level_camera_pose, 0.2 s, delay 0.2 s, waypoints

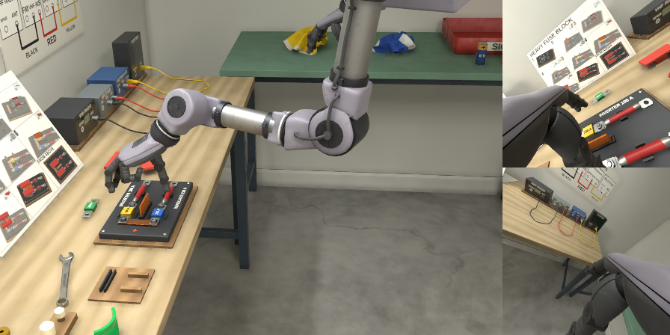R 223 521 1795, 0 100 0, -86 0 50, 96, tips 15 -12 123, 26 105 124, 5 106 125, -16 106 122, -40 102 103. L -263 620 1131, -7 100 0, 100 7 -1, 96, tips 15 12 123, 26 -104 125, 5 -106 125, -11 -40 66, -27 -38 59. Base. Camera 704, -1 46 89, 100 3 0
R556630699500600500414500550096t500500500i500500500m500500500r500500500l500500500 L434655533493600500600507499096t500500500i500500500m500500500r500500500l500500500 B500500500

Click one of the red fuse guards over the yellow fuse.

L429653544497600502581504441096i500499500
